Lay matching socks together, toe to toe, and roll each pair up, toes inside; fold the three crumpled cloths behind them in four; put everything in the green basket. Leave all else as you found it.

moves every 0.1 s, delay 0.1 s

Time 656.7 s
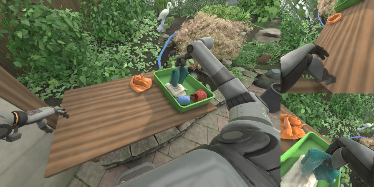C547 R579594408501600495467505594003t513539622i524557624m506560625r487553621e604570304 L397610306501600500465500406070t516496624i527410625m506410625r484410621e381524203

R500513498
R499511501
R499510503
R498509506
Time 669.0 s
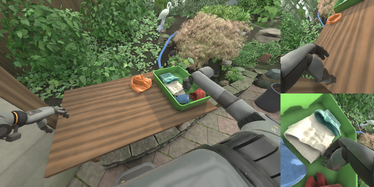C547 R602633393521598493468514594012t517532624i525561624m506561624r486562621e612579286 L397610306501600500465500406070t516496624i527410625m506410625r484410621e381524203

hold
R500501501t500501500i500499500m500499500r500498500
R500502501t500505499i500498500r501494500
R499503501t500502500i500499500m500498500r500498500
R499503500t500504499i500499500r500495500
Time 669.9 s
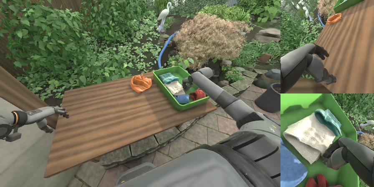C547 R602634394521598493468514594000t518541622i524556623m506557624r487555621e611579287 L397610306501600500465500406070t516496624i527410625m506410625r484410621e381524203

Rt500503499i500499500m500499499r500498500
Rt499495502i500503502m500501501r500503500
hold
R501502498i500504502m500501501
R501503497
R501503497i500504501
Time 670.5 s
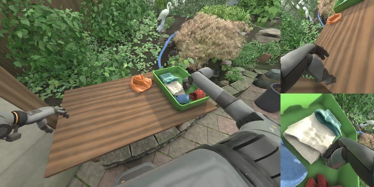C547 R602634394521598493468513594003t517537624i524555624m506558625r486558621e611579287 L397610306501600500465500406070t516496624i527410625m506410625r484410621e381524203

R501503496i500504501
R501504495i500504501
R501504494
R501504493
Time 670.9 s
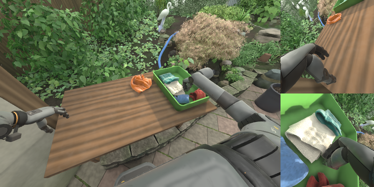C547 R602634393521598494468513594005t516536624i524558625m506558625r486558621e612579285 L397610306501600500465500406070t516496624i527410625m506410625r484410621e381524203

R502504493
R502504493
R502505493
R502505493
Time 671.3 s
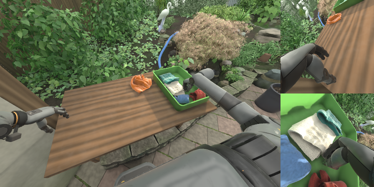C547 R602634390521598494468513594006t516536624i525559625m506558625r486558621e613579283 L397610306501600500465500406070t516496624i527410625m506410625r484410621e381524203

R502505492i500501500
R502505492i500500501
R501505493i500500501e503497497
R501504495i500500501
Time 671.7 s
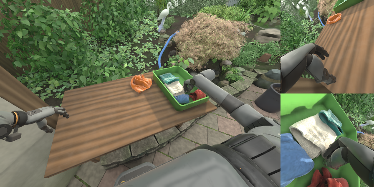C547 R602634388521598494467513594005t516536624i525559625m506558625r486558621e615579281 L397610306501600500465500406070t516496624i527410625m506410625r484410621e381524203

R502505495i500500499
hold
hold
hold
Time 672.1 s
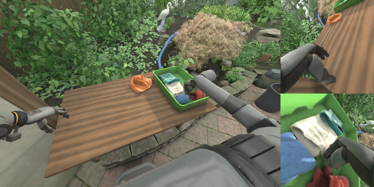C547 R603634386521598494468513594004t516536624i524557624m506558625r486558621e616578280 L397610306501600500465500406070t516496624i527410625m506410625r484410621e381524203

hold
R501499499
R501495499i500502501
R502489501
R502485501
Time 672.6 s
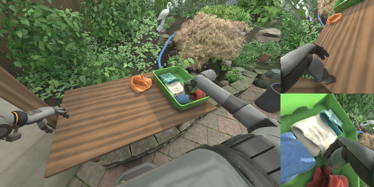C547 R603633386521598493468514594005t516536624i525558625m506558625r486558621e616577279 L397610306501600500465500406070t516496624i527410625m506410625r484410621e381524203

R501483501i500499500
R500482501t500498500i500500499m500501500r500501500
R498481502500500501500
R497481503501500502500i500501500m500502500r500502500
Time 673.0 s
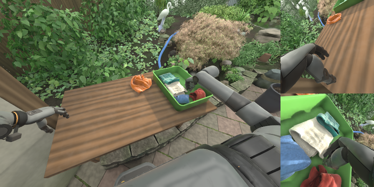C547 R603626386521598493468514594006t516536624i525558625m506558625r486558621e617575280 L397610306501600500465500406070t516496624i527410625m506410625r484410621e381524203

R495480503501500504500t500498500i500502501m500502500r500502500
R493478503502501506500t500498500i500502501m500502500r500502500
R491477504502501507500t500497500i500502500m500503500r500503500
R490478504502500507500t500498500m500501500r500501500
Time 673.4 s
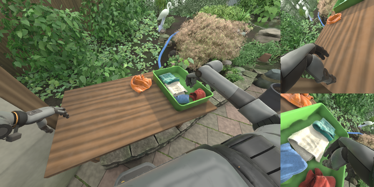C547 R601617388515599495467510594010t516534624i525560625m506560625r486560621e617573280 L397610306501600500465500406070t516496624i527410625m506410625r484410621e381524203

R490478504503500507500t500497500i500503500m500503500r500503500
R491481504503500507500t501499500i500502500m500501500r500501500
R493484503502500506500t501497500i500503500m500503500r500503500
R494487503501500505500
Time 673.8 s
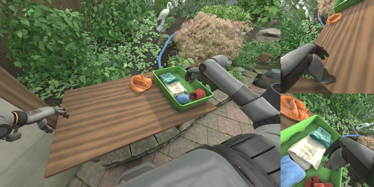C547 R596608390505600499467503594015t516531624i525563625m506563625r486563621e617573281 L397610306501600500465500406070t516496624i527410625m506410625r484410621e381524203

R496493501
R499498500
hold
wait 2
Re500497499 L500501500e499498502
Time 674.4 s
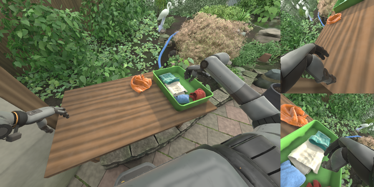C547 R594605390500600500467500594020t517528624i525565625m506565625r486565621e617572281 L397610306501600500465500406070t516496624i527410625m506410625r484410621e381524203

Re500494499 Le498494504
R500501500e499493498 Le498491505
Re499492498 Le498489506
Re499491498 Le497488507
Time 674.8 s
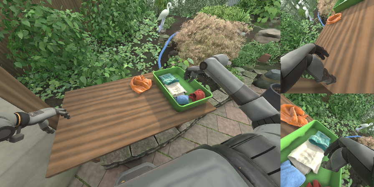C547 R594607391500600500467500594020t517528624i525565625m506565625r486565621e617573281 L397613306501600500465500406070t516496624i527410625m506410625r484410621e381525204

Re498489498 Le497486509
Re497488498 Le496485510
Re497487498 Le496485510
Re497487498 L500501500e496486510
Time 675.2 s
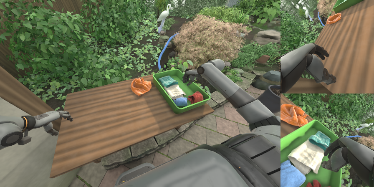C547 R594615390500600499467501594020t517528624i525565625m506565625r486565621e616576280 L397621306500600500465500406070t516496624i527410625m506410625r484410621e379526208

Re497488498 L499500501500500500500e497487510
Re497488499 Le497488509
R500499500e497489499 Le497490507
Re498491499 Le498491506
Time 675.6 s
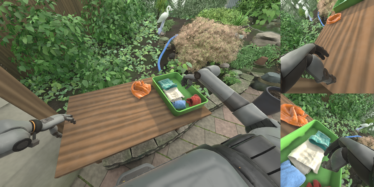C547 R594624390500600499467501594020t517528624i525565625m506565625r486565621e615579280 L397629306501600500465500406070t516496624i527410625m506410625r484410621e378529212

Re498493499 L500500499e499493505
Re499494499 Le499495503
L500499500
hold
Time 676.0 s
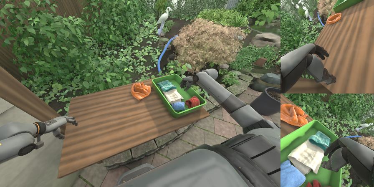C547 R594629390500600500467501594020t517528624i525565625m506565625r486565621e614581280 L397635306501600500465500406070t516496624i527410625m506410625r484410621e377531214

hold
hold
R491499501500502501500t500499500i500501500m500501500r500501500
R481498503500504501500i500502500m500502500r500502500
